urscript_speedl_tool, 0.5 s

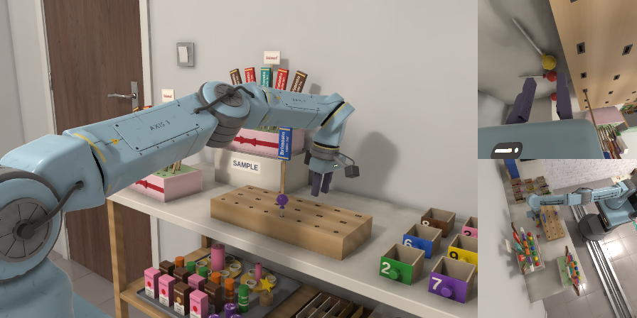R 193 321 955, -13 99 6, -69 -5 -72, 33. Base. Camera 391, 0 25 97, 100 -1 0

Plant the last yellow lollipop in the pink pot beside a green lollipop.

speedl(in_tool([-0.002, 0.001, 0.072, 0.00, 0.00, 0.00]), a=5)
rq_move(138)
set_base([0.000, 0.000, 0.000])
